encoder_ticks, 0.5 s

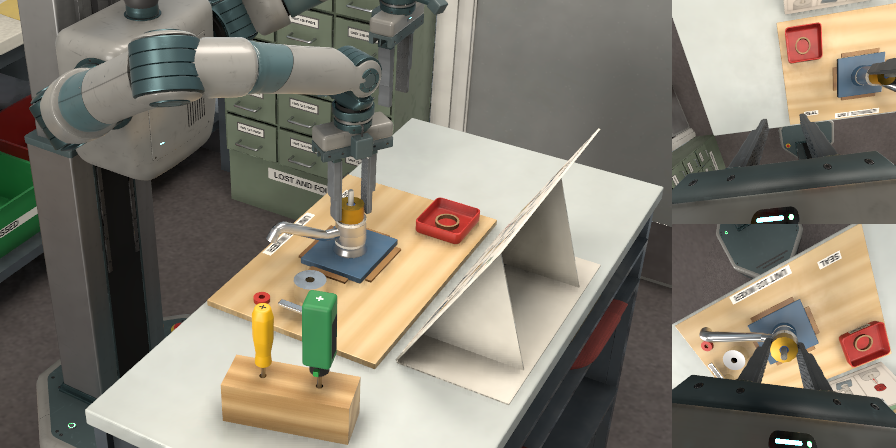R joints 126 23 -118 105 -60 72 104, 555 -83 109, 0 0 -100, 56 83 0, 46. L joints 119 38 -89 111 -62 99 -104, 500 168 210, 0 0 -100, 1 -100 0, 58. Torso joints 596. Camera 1344 -1508 1150, -42 72 -55, 86 51 1
3485,2305,707,3245,1365,2862,3226,46,3403,2484,1030,3312,1343,3170,863,58,596

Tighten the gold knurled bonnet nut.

3530,2281,642,3248,1411,2813,3582,36,3403,2484,1031,3312,1343,3170,863,58,596
